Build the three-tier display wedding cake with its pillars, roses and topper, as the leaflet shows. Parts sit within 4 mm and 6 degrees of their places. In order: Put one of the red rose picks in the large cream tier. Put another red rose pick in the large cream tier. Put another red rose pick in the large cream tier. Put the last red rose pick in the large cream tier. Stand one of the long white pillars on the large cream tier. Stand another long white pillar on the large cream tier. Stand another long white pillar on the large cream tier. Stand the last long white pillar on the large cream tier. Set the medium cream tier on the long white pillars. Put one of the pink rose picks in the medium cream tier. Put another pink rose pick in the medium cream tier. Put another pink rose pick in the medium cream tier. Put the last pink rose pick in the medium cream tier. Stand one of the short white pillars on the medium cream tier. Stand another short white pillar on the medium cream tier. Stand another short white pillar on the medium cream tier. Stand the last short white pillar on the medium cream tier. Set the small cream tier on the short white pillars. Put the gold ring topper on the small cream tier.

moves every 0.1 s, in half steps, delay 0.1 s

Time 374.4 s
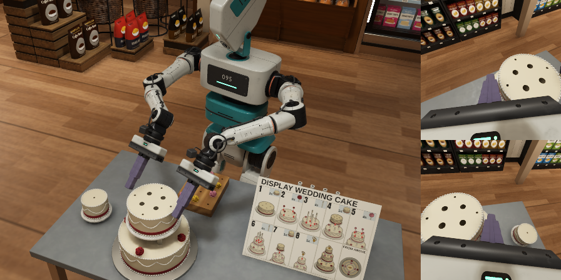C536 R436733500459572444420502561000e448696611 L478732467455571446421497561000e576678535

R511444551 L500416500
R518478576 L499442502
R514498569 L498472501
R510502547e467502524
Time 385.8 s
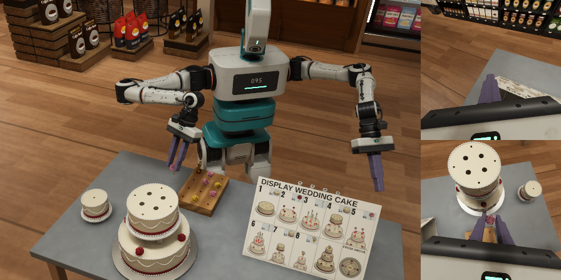C536 R471733527473591469424500565028e425687584 L644716483512571431402497479000e654671603

R471444417499484502500
R471458408496482501500
R470470405496482501500e516484483
R469484403498484501500
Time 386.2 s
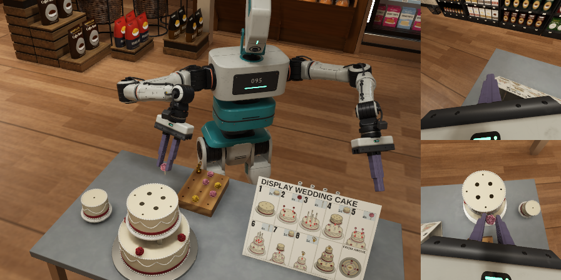C536 R464720509477591466416500555028e428684580 L644716483512571431402497479000e654671603

R470492398498486501500
R472500396496486501500
R472502398496486501500
R473504400496486501500
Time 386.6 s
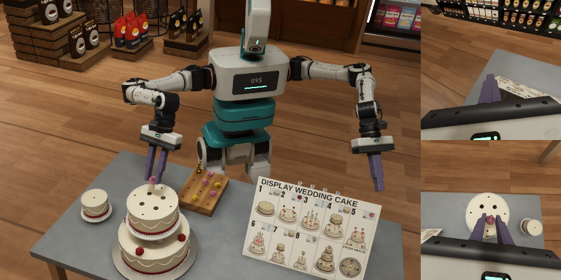C536 R457718488482592464411500545028e435682573 L644716483512571431402497479000e654671603

R475508407497488503500
R481522437497492503500
R491532469
R497522488496498501500
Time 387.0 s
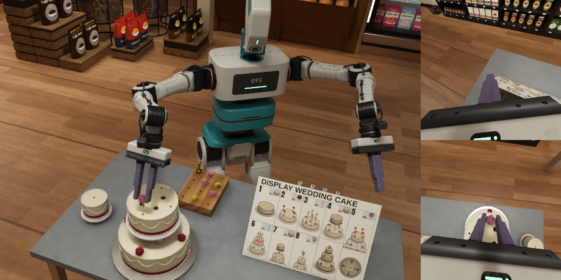C536 R452720469485591463407500537028e445681565 L644716483512571431402497479000e654671603

R499508498
hold
hold
hold
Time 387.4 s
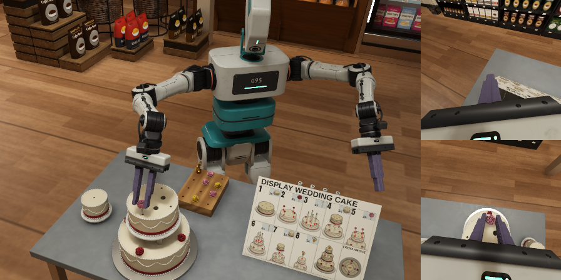C536 R451723468485591461407500536028e444682565 L644716483512571431402497479000e654671603

hold
R500502500
R500508500
R500510500502502499500
R498510501
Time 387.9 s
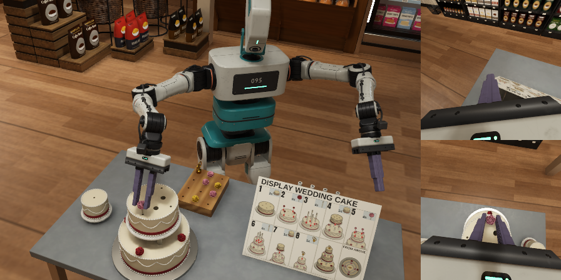C536 R451724468485591461407500536028e444683565 L644716483512571431402497479000e654671603

R500510500
R500510500
R500510500
R500512500e497498503
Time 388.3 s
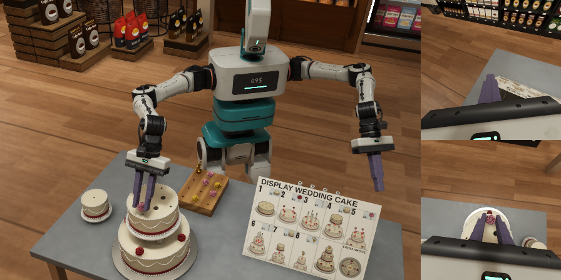C536 R451727468485591462407500537028e444683565 L644716483512571431402497479000e654671603

R500512500
R500508500
R500510500
R500512500
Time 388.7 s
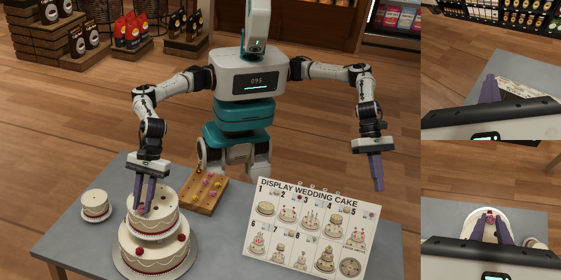C536 R451729468485591462407500537028e444684565 L644716483512571431402497479000e654671603

R500510500
R500510500
R500510500
R500510500
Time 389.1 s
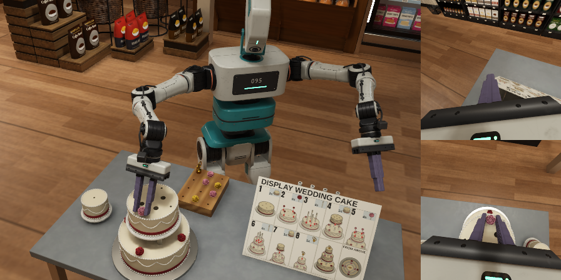C536 R451731468485591462407500537028e443685565 L644716483512571431402497479000e654671603

R500508500
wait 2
R500500500
hold
R500500500500500500514
hold
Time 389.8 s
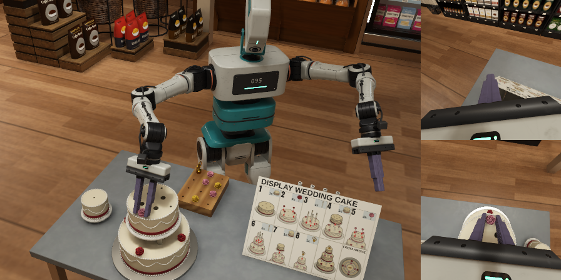C536 R451733468485591462407500537028e443685565 L644716483512571431402497479000e654671603

hold
hold
hold
hold
R500490500
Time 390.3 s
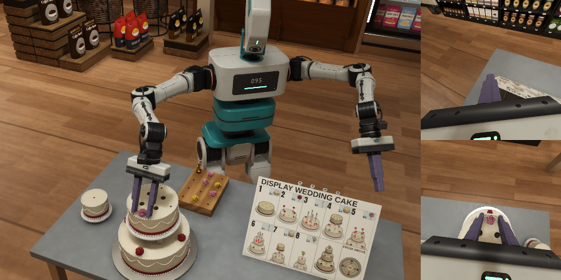C536 R451733468485591462407500537042e443685565 L644716483512571431402497479000e654671603

R500470500
R508454512500494500500
R522450539500484500500
R533460563500474500500
